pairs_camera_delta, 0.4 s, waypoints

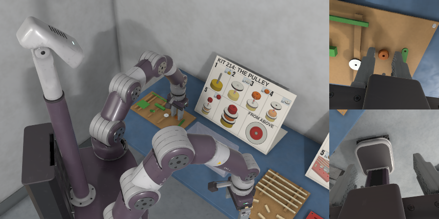R 233 325 1216, 0 71 70, 23 68 -70, 94. L 61 28 1811, -1 72 69, 75 46 -48, 31. Base. Camera 1319, 0 -71 -70

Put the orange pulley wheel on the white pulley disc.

R: position x=+0 y=+1 z=+0 rotation rx=+0.1 ry=+0.0 rz=+0.0 | L: position x=-1 y=+6 z=+5 rotation rx=+0.1 ry=+0.1 rz=-0.1 | base forward=+0 left=+0 turn_left=+0.0
